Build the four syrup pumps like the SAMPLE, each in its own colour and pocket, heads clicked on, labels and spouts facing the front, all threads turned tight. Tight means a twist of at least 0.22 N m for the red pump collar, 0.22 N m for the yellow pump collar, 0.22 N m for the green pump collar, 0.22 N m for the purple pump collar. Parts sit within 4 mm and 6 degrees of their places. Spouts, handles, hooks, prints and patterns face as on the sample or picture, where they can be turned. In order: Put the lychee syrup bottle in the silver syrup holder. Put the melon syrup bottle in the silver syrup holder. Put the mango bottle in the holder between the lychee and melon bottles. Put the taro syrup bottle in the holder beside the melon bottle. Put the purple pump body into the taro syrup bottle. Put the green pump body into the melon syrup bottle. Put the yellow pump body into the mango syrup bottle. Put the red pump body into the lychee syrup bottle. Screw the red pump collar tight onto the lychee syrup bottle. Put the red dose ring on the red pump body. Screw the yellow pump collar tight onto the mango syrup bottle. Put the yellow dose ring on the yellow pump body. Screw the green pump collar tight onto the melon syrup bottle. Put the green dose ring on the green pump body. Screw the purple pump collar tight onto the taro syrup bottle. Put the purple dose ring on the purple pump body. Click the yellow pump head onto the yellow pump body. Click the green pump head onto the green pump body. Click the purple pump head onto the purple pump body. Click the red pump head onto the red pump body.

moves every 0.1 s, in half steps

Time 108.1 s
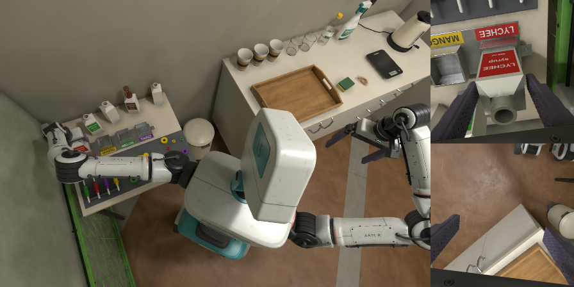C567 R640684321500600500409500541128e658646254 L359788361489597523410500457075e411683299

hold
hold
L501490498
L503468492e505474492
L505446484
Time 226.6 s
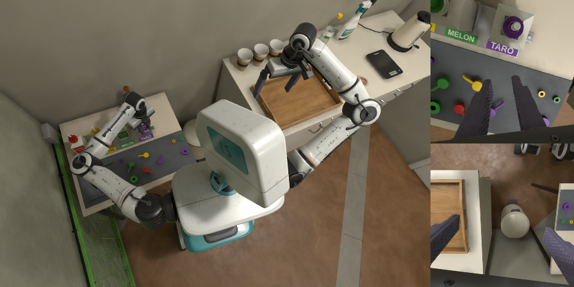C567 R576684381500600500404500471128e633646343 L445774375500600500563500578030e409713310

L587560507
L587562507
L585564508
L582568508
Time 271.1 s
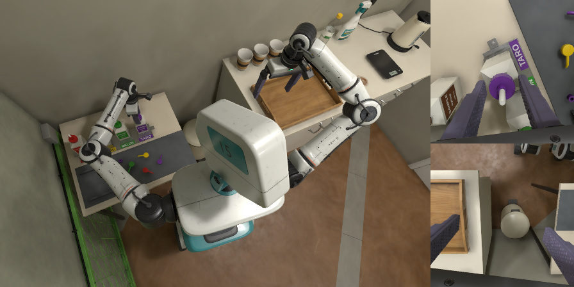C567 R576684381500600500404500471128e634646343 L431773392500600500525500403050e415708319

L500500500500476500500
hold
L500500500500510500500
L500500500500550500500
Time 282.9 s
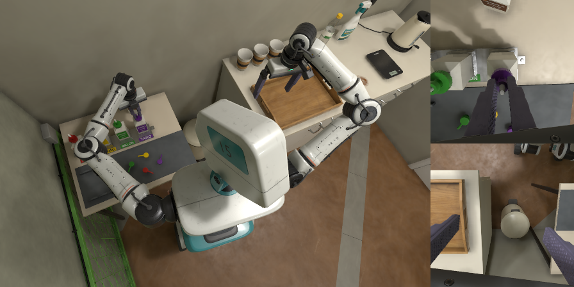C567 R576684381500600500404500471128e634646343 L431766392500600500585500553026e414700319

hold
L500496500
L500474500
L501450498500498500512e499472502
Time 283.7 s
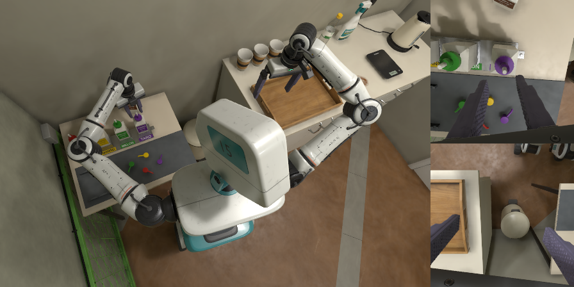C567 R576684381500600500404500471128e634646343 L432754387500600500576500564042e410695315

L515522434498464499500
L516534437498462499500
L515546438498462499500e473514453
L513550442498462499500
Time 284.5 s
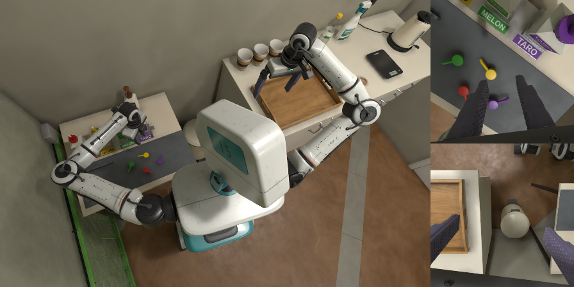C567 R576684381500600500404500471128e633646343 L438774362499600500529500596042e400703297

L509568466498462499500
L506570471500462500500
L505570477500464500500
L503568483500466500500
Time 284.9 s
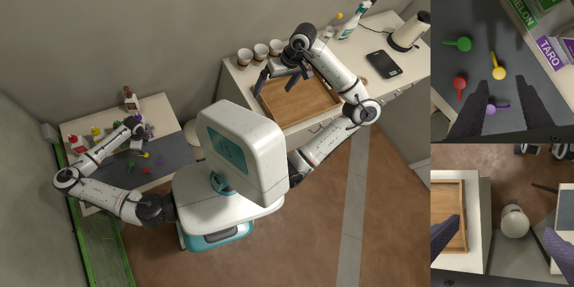C567 R576684381500600500404500471128e633646343 L440789355500600500501500600042e400709293

L503556492500472500500
L501542498500480500500
L500522500500490500500
hold
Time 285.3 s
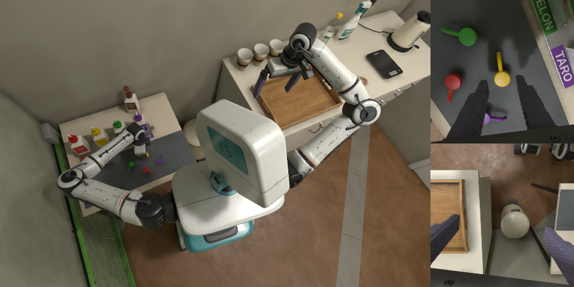C567 R576684381500600500404500471128e633646343 L440798354500600500485500599042e401713293

hold
L501522498e500500500
L501542498
L500542500
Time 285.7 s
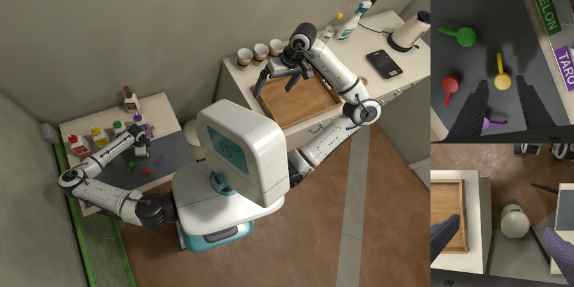C567 R576684381500600500404500471128e634646343 L440803354500600500485500599042e401714293

L499532502500500500473
L500516500
hold
hold
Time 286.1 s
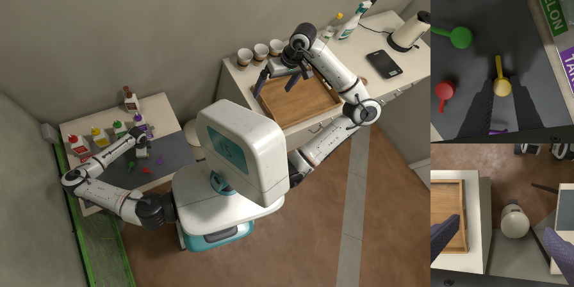C567 R576684381500600500404500471128e634646343 L440807354500600499485501599026e402716294

L500496500
L499472502500494500500
L496442502500484500500
L482414506500460500500
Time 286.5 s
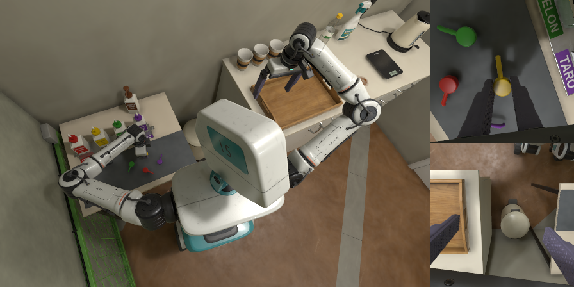C567 R576684381500600500404500471128e634646343 L440801354500600500479500598025e401714293

L466396509500434500500
L447396514500424500500
L429404519500422500500
L417412524498420499500e493462493
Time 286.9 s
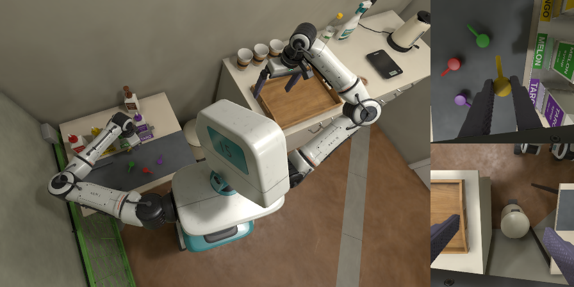C567 R576684381500600500404500471128e634646343 L428779357500600501431500572025e398706288

L411420525498422499500
L406426526499422502500
L402432529501422503500
L399436529501422503500
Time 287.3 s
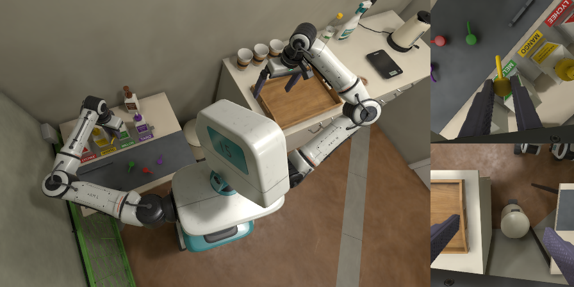C567 R576684381500600500404500471128e634646343 L408762363501600500402501520025e398700289

L398442528499424502500
L407452525499432502500
L422462522501442503500
L447476517501460503500
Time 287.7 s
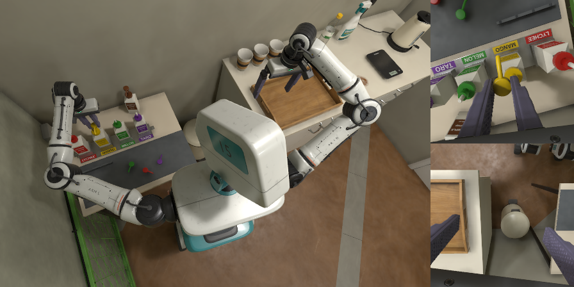C567 R576684381500600500404500471128e634646343 L388750368501600499405501467025e400696296

L470486510501480503500
L486496503501492503500
hold
hold
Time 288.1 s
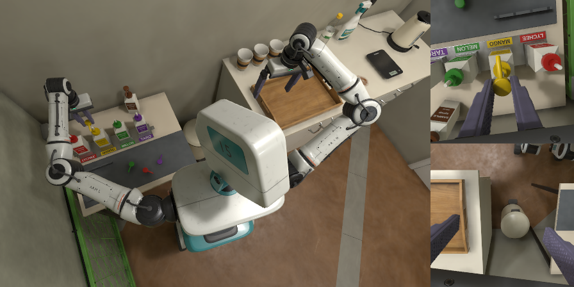C567 R576684381500600500404500471128e634646343 L384749369500600500409500458025e400695298

hold
L500518500
L500532500e498506496
L500532500500498500500e498502496
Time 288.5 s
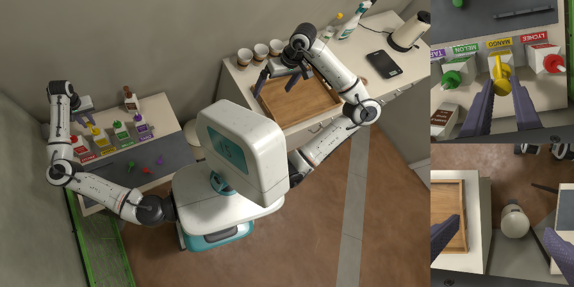C567 R576684381500600500404500471128e634646343 L384753369500600500409500458025e400696297

L502522501e499506497
L501518498
L500516500
L500516500
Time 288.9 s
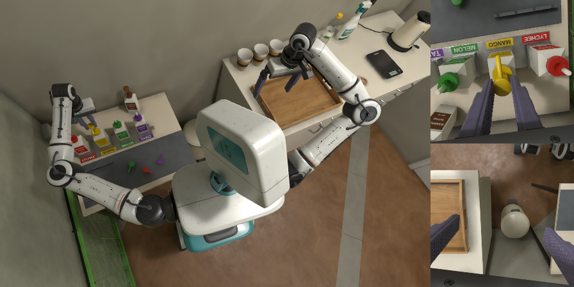C567 R576684381500600500404500471128e634646343 L384757370500600500410500457025e400698297

L500518500
hold
L498516499
hold
hold
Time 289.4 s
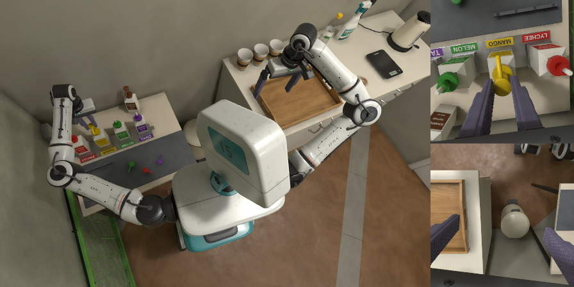C567 R576684381500600500404500471128e634646343 L384757370499600500410500457025e400698297

L499522497
L499532497
L499538497
L499544497
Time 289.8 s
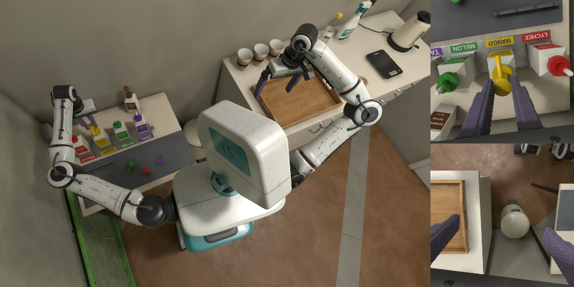C567 R577684381500600500404500471128e634646343 L384758370499600501410500457025e400698296

L499546497
hold
hold
L499518497
L499504497497502498517
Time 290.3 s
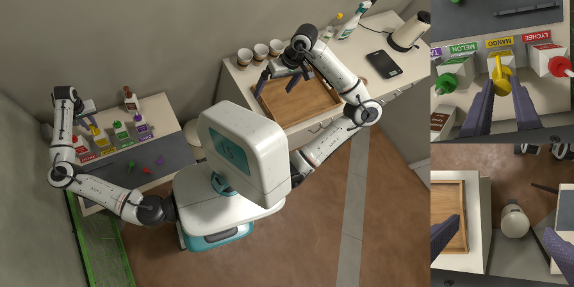C567 R577684381500600500404500471128e634646343 L384759370499600501410500457025e400699296

L498500499
hold
L501500498
hold
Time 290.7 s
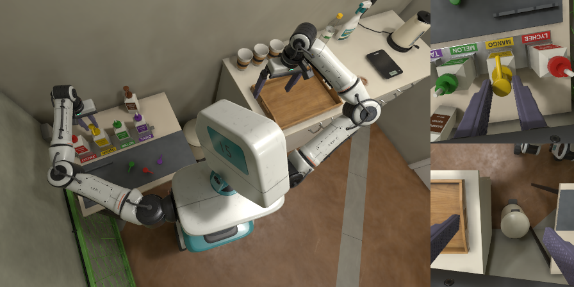C567 R576684381500600500404500471128e633646343 L384759370500600500409500458042e400699297

hold
L500496500
L500480500
L504464498500502500500
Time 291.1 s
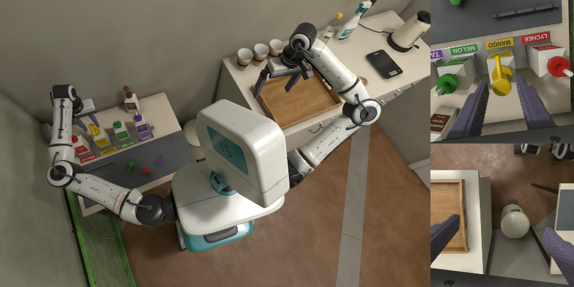C567 R576684381500600500404500471128e633646343 L384757369500600500409500458042e400698297

L520458487500508500500
L537464471500514500500
L554482458500520500500
L568502448498524499500e484498443
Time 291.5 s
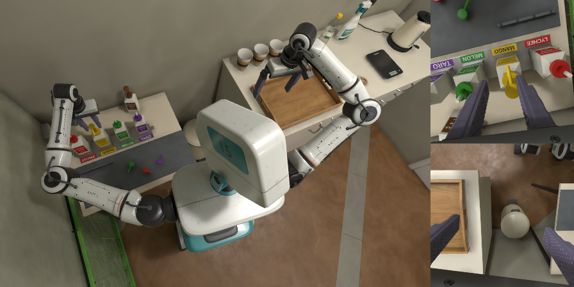C567 R576684381500600500404500471128e633646343 L391750364499600500405499467042e398697290

L573526447498526499500
L569546449499526497500
L563564455499524497500
L557572458498524499500
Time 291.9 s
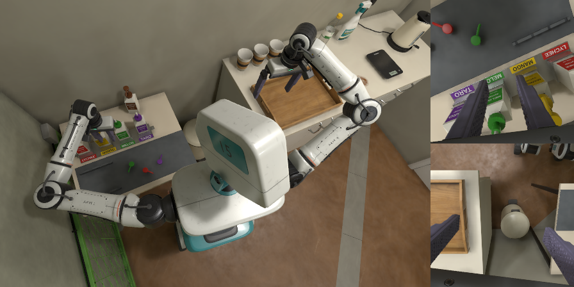C567 R576684381500600500404500471128e634646343 L406759353499600500401499486042e395699279

L552578462498526499500
L547582466499526497500
L541586469501526498500
L536588473501526498500
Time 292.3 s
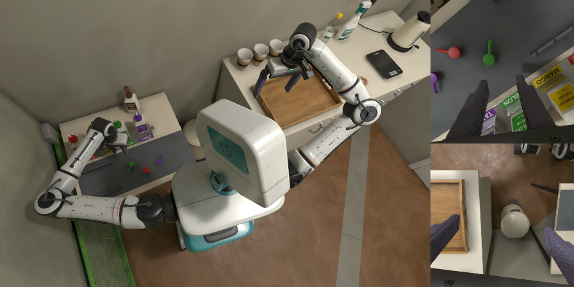C567 R576684381500600500404500471128e634646343 L417777345500600500400500506042e395703273

L531588477500524500500
L525586483500522500500
L516570489500518500500e502512508
L507550493500514500500
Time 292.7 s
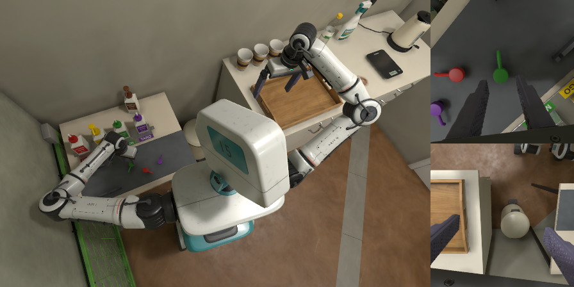C567 R576684381500600500404500471128e634646343 L423795341500600500403500523042e396707274

L503524499
hold
hold
hold
L498522499
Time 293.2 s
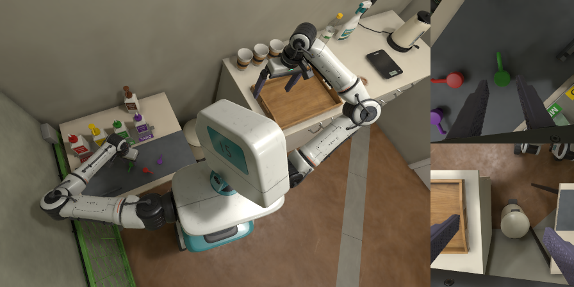C567 R576684381500600500404500471128e633646343 L423798341500600500403500526042e396708275

L499542497
L500542500
L500530500
L502516501
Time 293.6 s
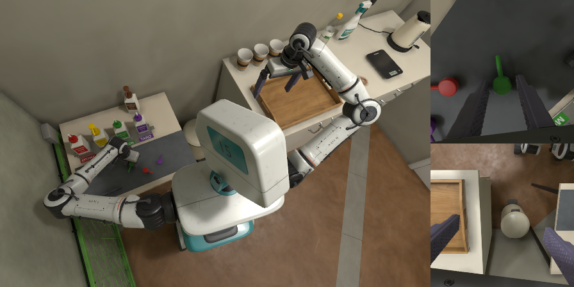C567 R576684381500600500404500471128e633646343 L423807340500600500403500526042e397711276

L500506500
hold
L498500499500500500473
hold
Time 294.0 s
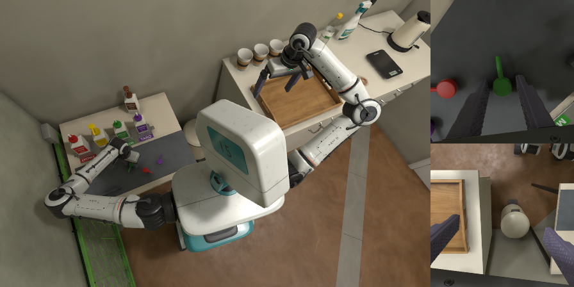C567 R576684381500600500404500471128e633646343 L423807340500600500403500526042e397711276

L500500500
hold
hold
hold
L500496500
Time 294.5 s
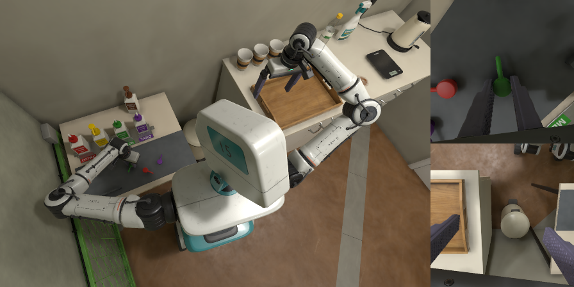C567 R576684381500600500404500471128e633646343 L423807340500600500403500526025e397711276

L500474500
L499448502500496500500
L496424510500486500500
L493406519498476499500
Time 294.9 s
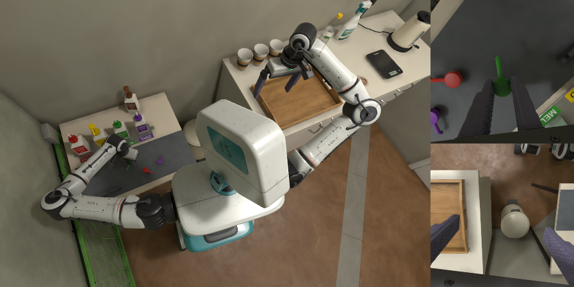C567 R576684381500600500404500471128e633646343 L422797341500600500402500521025e396708274

L489402533498472499500
L485406543500470500500
L482412552500470500500
L477416559500470500500e505480548
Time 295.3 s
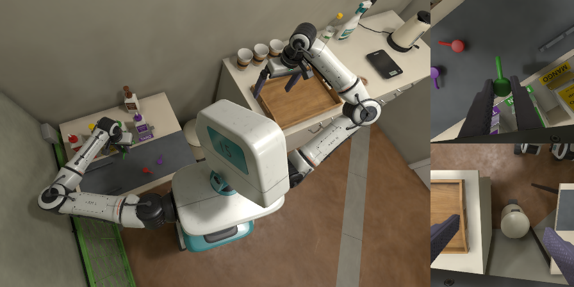C567 R576684381500600500404500471128e633646343 L419776350500600500400500499025e396704279

L475422567500472500500
L473426570500472500500
L471430574499472502500
L470434575501472503500
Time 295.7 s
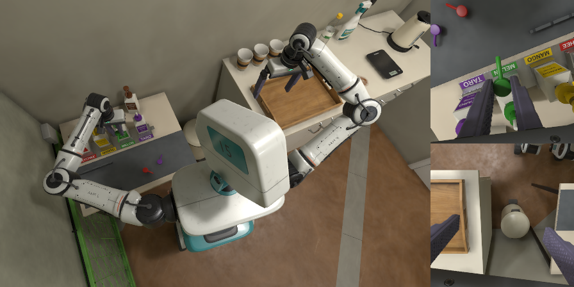C567 R576684381500600500404500471128e634646343 L413759366501600499403500477025e399700293

L473444573502472501500
L475456567502476501500
L479476548501484503500
L488490528501490503500
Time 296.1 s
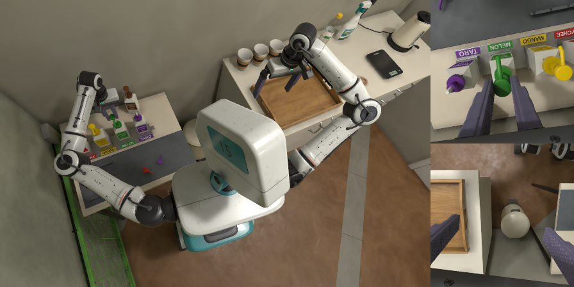C567 R576684381500600500404500471128e634646343 L408749380500600499408500460025e404696306

L495498511
L498500503
hold
hold
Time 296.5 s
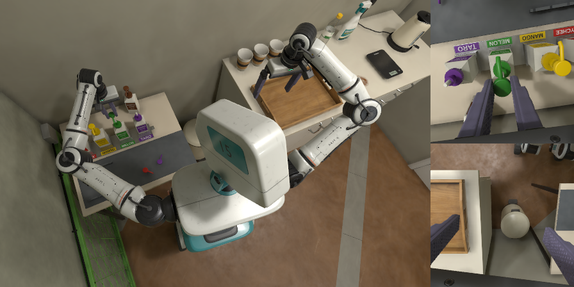C567 R576684381500600500404500471128e634646343 L407749381500600500409500458025e405696308

L500518500
L501532498e495504492
Re500504500 L499532497e495506492
L500522500501498498500
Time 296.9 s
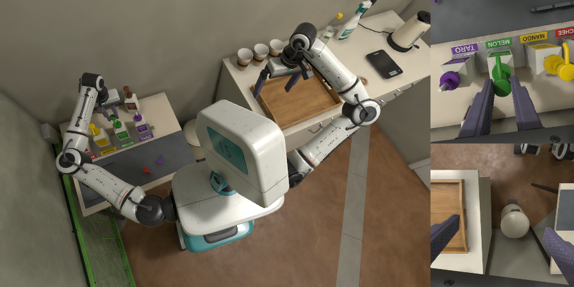C567 R576684381500600500404500471128e633647343 L407754381500600500409500458025e405697307

L502518501
L500516500
L500516500
L500518500
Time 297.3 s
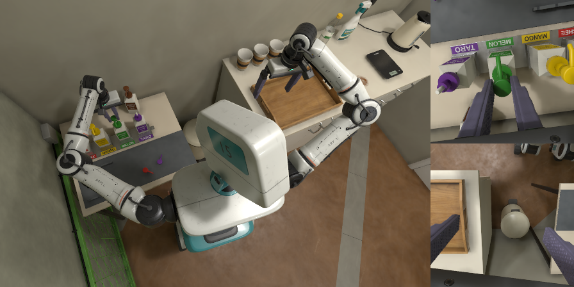C567 R576684381500600500404500471128e633646343 L407757381500600501410500457025e405698306

hold
hold
hold
L498524499
L498532499
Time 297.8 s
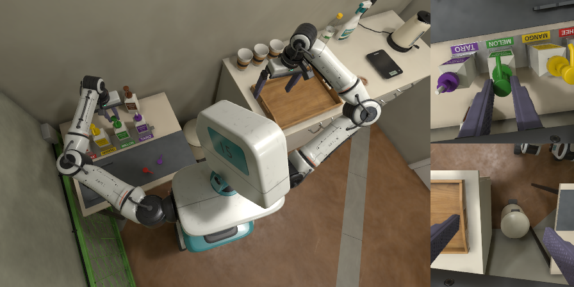C567 R576684381500600500404500471128e633646343 L407758381500600501409500457025e404699306

L498538499
L498546499
L499546497
hold
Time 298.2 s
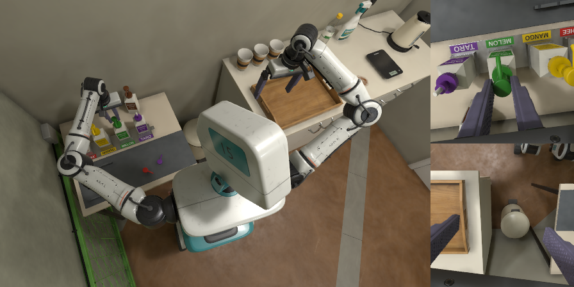C567 R577684381500600500404500471128e634646343 L407759381500600501410500457026e404700306

hold
L498518499
L498504499496502500517
L498500499
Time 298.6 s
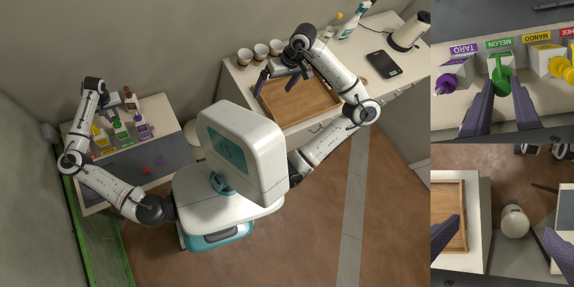C567 R576684381500600500404500471128e633647343 L407759381500600500409500458025e405699306

hold
L501500498500500500500
hold
hold
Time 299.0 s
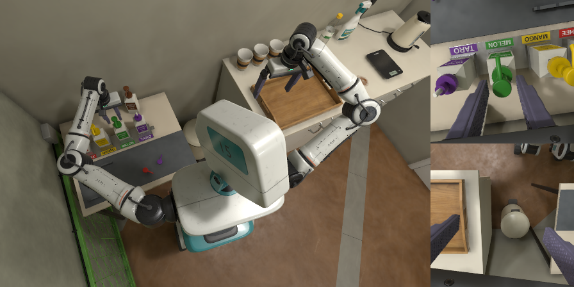C567 R576684381500600500404500471128e633646343 L407759381500600500409500458042e405699306

L500496500
L500476500
L503456499
L511448493
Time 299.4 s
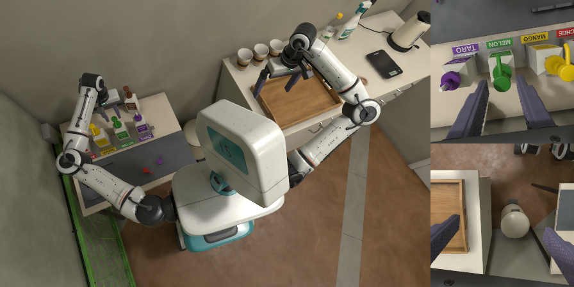C567 R576684381500600500404500471128e633646343 L408752380500600500409500458042e405698306

L524452484
L541476471e488488478
L556504459
L565530453500506500500
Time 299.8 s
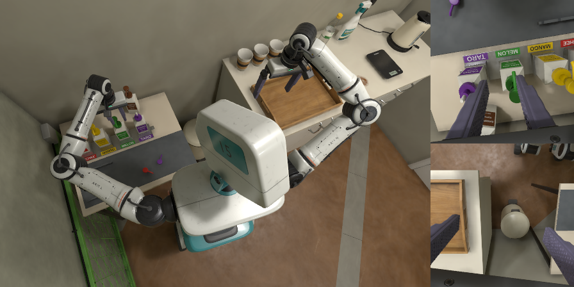C567 R576684381500600500404500471128e633646343 L418749373499600500409499459042e402695302

L570546452498514499500
L570556452498520499500
L566562454499522497500
L563566455499524497500
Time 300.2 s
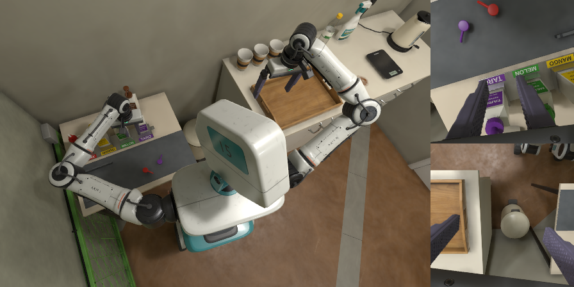C567 R576684381500600500404500471128e633646343 L433762363500600500404500473042e400701296

L562568456498526499500
L560570460498526499500
L559570461501526498500
L558572460501526498500e504526498
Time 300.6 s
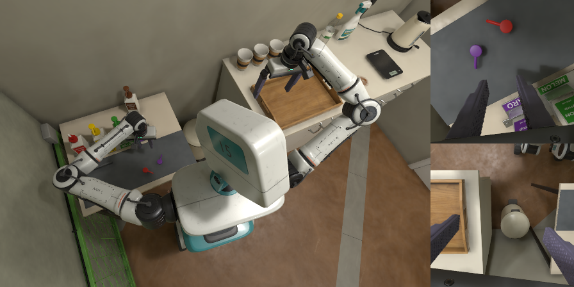C567 R576684381500600500404500471128e633646343 L446778354500600500400500493042e400707295

L555574461500524500500e505524503
L553576464500524500500
L548574468498524499500
L534562476498520499500
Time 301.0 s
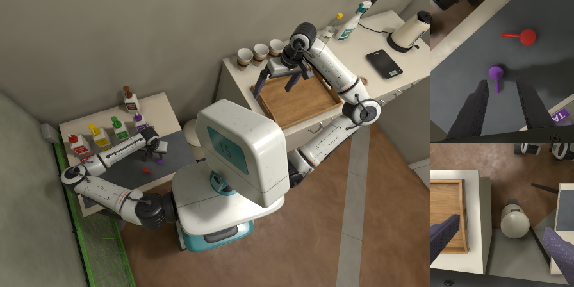C567 R576684381500600500404500471128e633646343 L457794346500600499401500511042e402714296

L520544487501514498500
L509524494
hold
hold
hold
